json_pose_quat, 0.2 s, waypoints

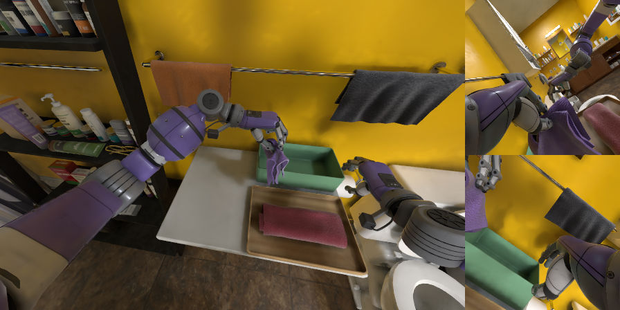R 510 -287 157, 55 0 -84, 84 1 55, 44, tips 15 17 124, 24 76 125, 6 77 125, -10 40 66. L 536 -61 231, 2 -55 -84, -3 84 -55, 5, tips 20 -34 125, 24 -54 126, 6 -53 125, -10 -43 56. Base. Head 9 45. Camera 174 13 534, 70 11 -70, 16 -99 0
{"right": {"position": [0.510, -0.287, 0.157], "rotation": [0.202, 0.675, 0.681, 0.203], "gripper": 0.044, "thumb": [0.015, 0.017, 0.124], "index": [0.024, 0.076, 0.125], "middle": [0.006, 0.077, 0.125], "ring": [-0.010, 0.040, 0.066]}, "left": {"position": [0.536, -0.061, 0.231], "rotation": [0.005, -0.020, 0.958, -0.286], "gripper": 0.005, "thumb": [0.020, -0.034, 0.125], "index": [0.024, -0.054, 0.126], "middle": [0.006, -0.053, 0.125], "ring": [-0.010, -0.043, 0.056]}, "base": [0.000, 0.000, 0.000], "head": [0.161, 0.779]}

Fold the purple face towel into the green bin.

{"left": {"rotation": [0.005, -0.019, 0.958, -0.286], "gripper": 0.000, "thumb": [0.017, -0.056, 0.117], "index": [0.021, -0.042, 0.121], "middle": [0.006, -0.045, 0.120], "ring": [-0.010, -0.043, 0.057]}, "base": [0.005, -0.008, 0.000], "head": [0.163, 0.779]}
